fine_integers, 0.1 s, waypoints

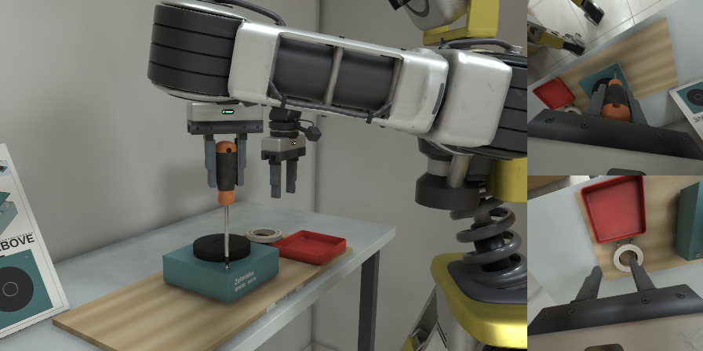R 308 -295 135, 0 0 -100, 45 89 0, 51. L 374 6 219, 0 0 -100, 91 41 0, 33. Base. Camera 220 721 368, 13 -97 -19, -99 -13 0
30816,-29476,13452,7344,30516,18,5054,37401,575,21914,-17069,-26307,-5,3283,0,0,0

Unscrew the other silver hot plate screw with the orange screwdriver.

30808,-29417,13468,7406,30515,25,5055,37360,576,21909,-25212,-18713,74,2298,-34,1,1
